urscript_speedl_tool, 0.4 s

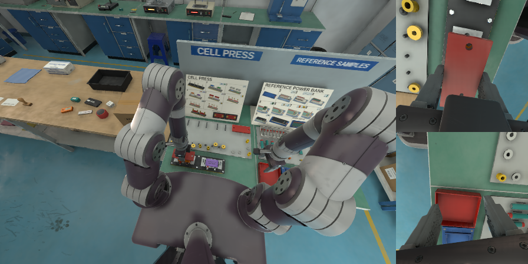R 337 653 218, 1 100 0, -10 0 100, 67. L -84 722 293, 0 100 0, -17 0 -99, 56. Base. Camera 1643, 0 85 53, 100 0 0

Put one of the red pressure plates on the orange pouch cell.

speedl(in_tool([0.000, 0.001, 0.000, 0.00, 0.00, 0.00]), a=5) # right
rq_move(72) # right
speedl(in_tool([-0.001, 0.000, 0.008, 0.00, 0.00, 0.00]), a=5) # left
rq_move(121) # left
set_base([0.000, 0.000, 0.000])
